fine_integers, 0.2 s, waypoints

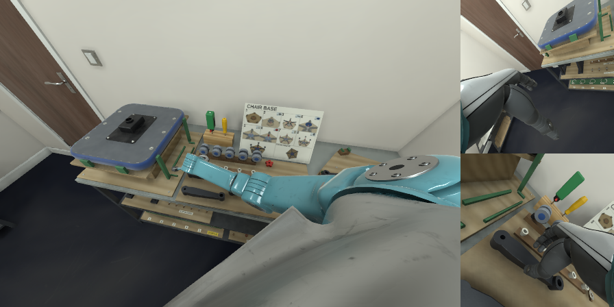R 554 -189 70, -1 0 -100, 72 -70 0, 44, tips 15 17 125, 21 76 125, 4 76 125. L 366 421 349, 0 0 -100, -100 0 0, 96, tips 15 12 123, 21 -106 124, 4 -106 125. Base. Head -34 48. Camera 95 -44 719, 55 -37 -74, -56 -83 0
55396,-18904,6970,-28946,-12196,84,4352,1465,1738,12456,2114,7616,12541,443,7562,12537,36598,42144,34899,-22213,22210,0,9600,1518,1199,12310,2120,-10567,12424,411,-10621,12529,0,0,0,-5946,8382

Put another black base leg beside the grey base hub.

55455,-18825,4170,-28991,-12162,75,4383,1477,1727,12457,2116,7613,12538,447,7595,12532,36631,42169,34884,-22214,22215,0,9600,1517,1199,12310,2120,-10567,12424,411,-10621,12529,5,2,0,-5931,8381
